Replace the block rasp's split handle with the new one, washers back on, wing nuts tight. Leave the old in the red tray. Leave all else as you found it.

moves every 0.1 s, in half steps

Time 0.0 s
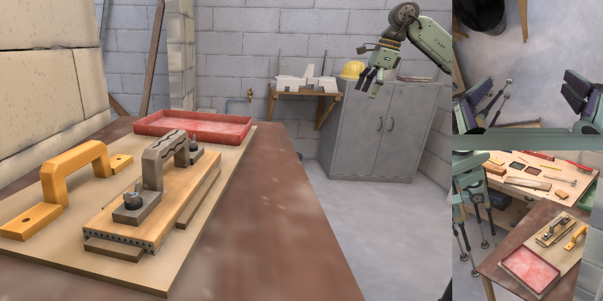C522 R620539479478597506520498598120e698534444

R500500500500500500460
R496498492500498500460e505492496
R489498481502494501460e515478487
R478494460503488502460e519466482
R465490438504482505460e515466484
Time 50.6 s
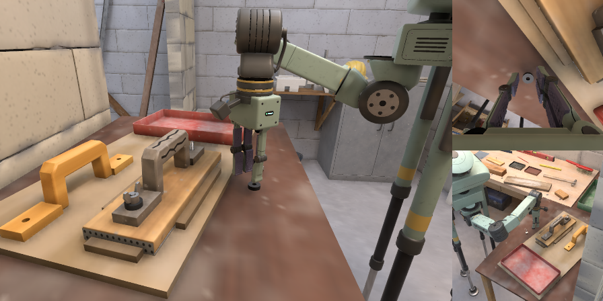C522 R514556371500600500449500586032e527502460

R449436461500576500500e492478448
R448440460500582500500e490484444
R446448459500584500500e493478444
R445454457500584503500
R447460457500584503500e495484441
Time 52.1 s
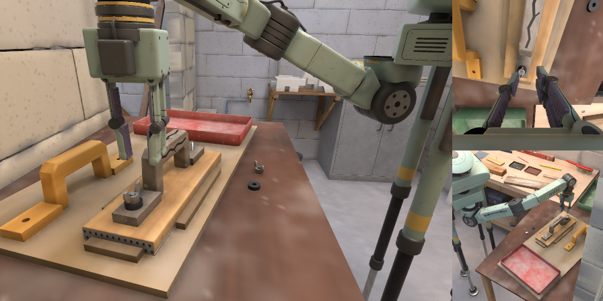C522 R473535338501600500599499489032e526496408

R479536484499530502500
R489530491500514500500
R496518499
R500510500
R500504500499500502500
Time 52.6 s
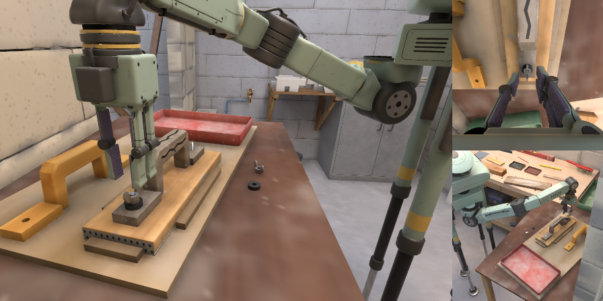C522 R470542336501600500597500475032e525499405

hold
hold
R500500500
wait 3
R499510502500502500500
R500522503
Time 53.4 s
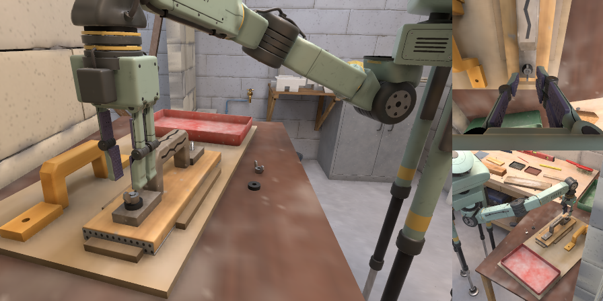C522 R470542336500600500597500474032e525499406

R500530503500502500500
R499530502
R499524502
R500516500
hold
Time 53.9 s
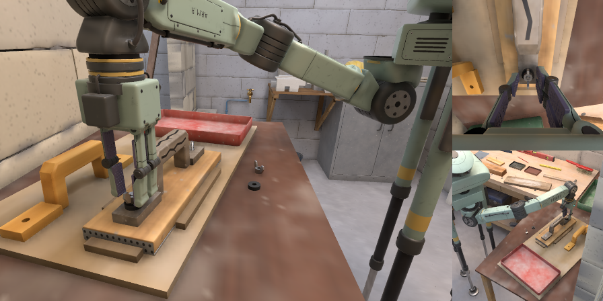C522 R470549337500600500596500473032e524502408

R500502500
R500500500500500500468
hold
hold
hold
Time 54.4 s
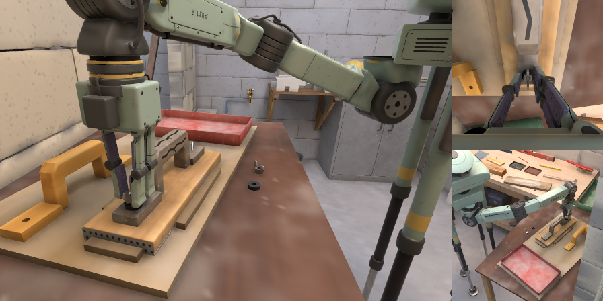C522 R470549337500600500596500473020e523502408

hold
hold
hold
hold
hold
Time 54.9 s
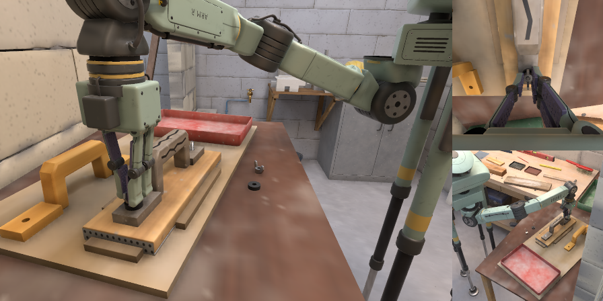C522 R470549337500600500596500473014e523502408

hold
R500500500500454500500
R500500500500408500500
R500500500501388498500
R500500500501386498500
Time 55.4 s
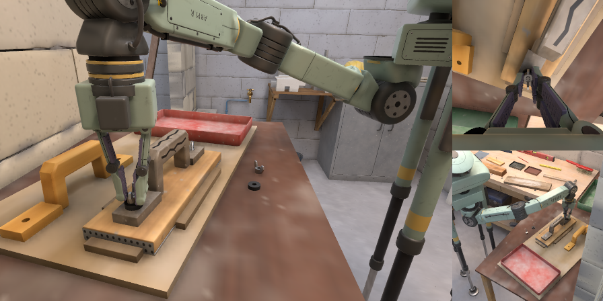C522 R470549337500600500597500525014e523503408

R502500501500386500500
R502500501500384500500
R502500501500386500500
R502500501500384500500
R502500501500384500500
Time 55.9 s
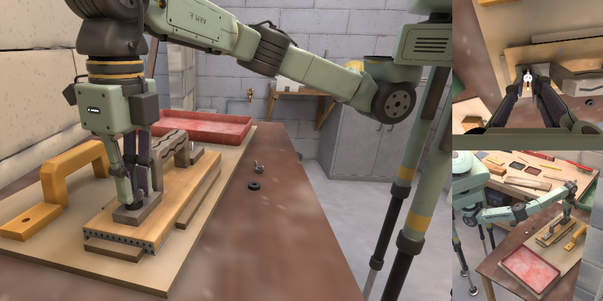C522 R470549336500600500537500593014e522505408

R502500501500386500500
R502500501500386500500
R500500503500384500500
R500500503500384500500
R500500503500384500500
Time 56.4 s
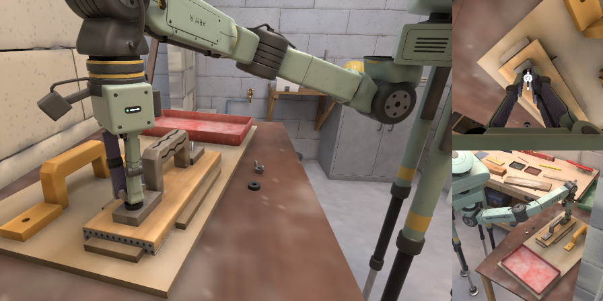C522 R470549336500600500438500579014e522507408

R500500503500384500500
R500500503500386500500
R500500503500382500500
R499500504500386500500
R499500504502386501500
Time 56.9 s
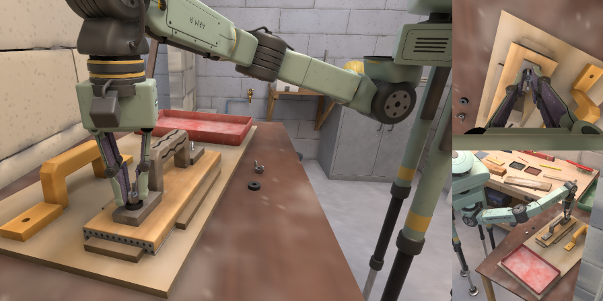C522 R470549337500600500403500476014e521508408

R498500503502384501500
R498500503500384500500
R499500502500386500500
R499500502500386500500
R499500502500384500500
